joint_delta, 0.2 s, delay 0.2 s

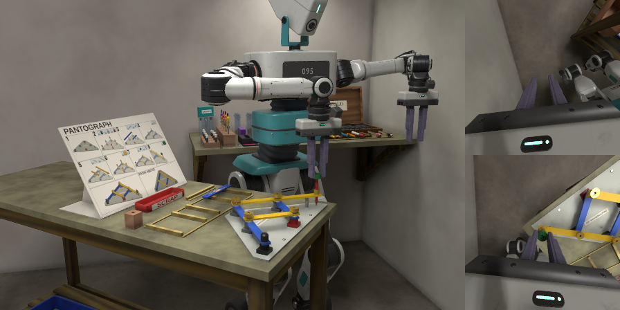R joints 85 40 -89 116 -94 90 88, 392 -140 111, 0 0 -100, -22 -98 0, 25. L joints 116 76 -112 126 -83 89 29, 351 328 168, 0 0 -100, -32 -95 0, 31. Torso joints 321. Base. Camera 1338 -897 435, -87 44 -22, 45 89 -2

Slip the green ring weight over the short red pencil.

R490499493501483493504476 B500500500
